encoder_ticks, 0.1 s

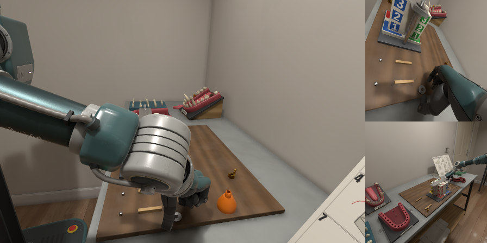R joints 94 80 -117 68 140 -55 -80, 485 -508 846, 0 0 -100, 69 72 0, 22, tips 17 21 106, 17 73 108, 6 43 74, -10 40 66, -21 39 59. Torso joints 662. Camera 378 -785 1151, 34 88 -34, 94 -35 5
3112,2959,715,2819,3638,1420,1134,22,17,21,106,17,73,108,6,43,74,-10,40,66,-21,39,59,662

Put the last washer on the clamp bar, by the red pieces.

3107,2957,716,2816,3642,1422,1130,21,17,23,106,17,70,108,6,44,74,-10,40,66,-21,39,59,662
